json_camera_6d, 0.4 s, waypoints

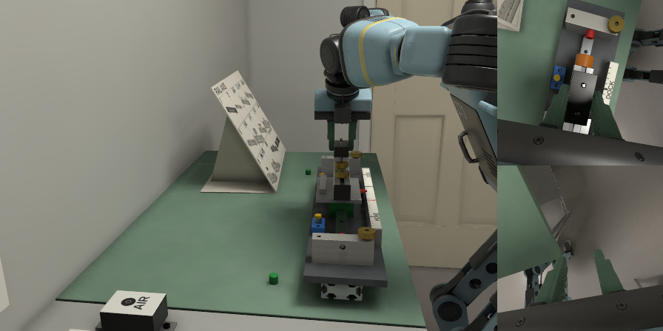R 340 -265 1571, 3 96 28, 30 -28 91, 36. L 198 -46 1034, 9 81 58, 99 2 -17, 29. Base. Camera 1268, -3 -96 -28
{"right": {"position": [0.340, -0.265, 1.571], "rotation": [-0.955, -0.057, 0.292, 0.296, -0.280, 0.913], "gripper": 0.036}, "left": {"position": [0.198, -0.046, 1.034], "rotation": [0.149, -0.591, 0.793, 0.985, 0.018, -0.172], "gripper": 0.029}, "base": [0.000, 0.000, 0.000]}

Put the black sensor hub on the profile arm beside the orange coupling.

{"right": {"position": [0.340, -0.265, 1.570], "rotation": [-0.955, -0.057, 0.293, 0.296, -0.280, 0.913], "gripper": 0.036}, "left": {"position": [0.198, -0.039, 1.035], "rotation": [0.148, -0.592, 0.793, 0.985, 0.017, -0.171], "gripper": 0.000}, "base": [0.000, 0.000, 0.000]}
